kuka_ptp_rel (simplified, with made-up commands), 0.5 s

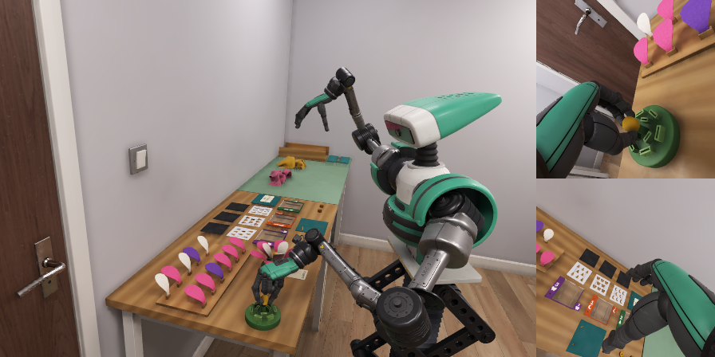R joints 135 79 -70 114 -89 116 -133, 352 -358 482, 1 0 -100, 96 -29 1, 96, tips 15 -12 123, 21 106 124, 4 106 125, -13 107 122, -28 104 102. L joints 50 45 -67 120 4 -94 73, 500 173 65, 20 25 -95, -94 -22 -25, 14, tips 15 -30 125, 24 -61 126, 6 -57 125, -10 -43 56, -22 -42 51. Torso joints 251. Base. Camera 497 1034 695, 1 -95 -30, -100 -3 5

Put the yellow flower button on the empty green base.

R: PTP_REL {A1 -0.14, A2 0.03, A3 -0.10, A4 0.11, A5 -0.05, A6 -0.15, A7 0.07}
L: PTP_REL {A1 -0.44, A2 3.14, A3 4.65, A4 -0.98, A5 11.05, A6 5.91, A7 0.87}
L: GRIP(0.2)
L: SET_thumb({thumb_x 0.6, thumb_y -3.4, thumb_z -2.0})
L: SET_index({index_x -0.3, index_y 1.8, index_z -0.7})
SET_torso({t1 0.9})
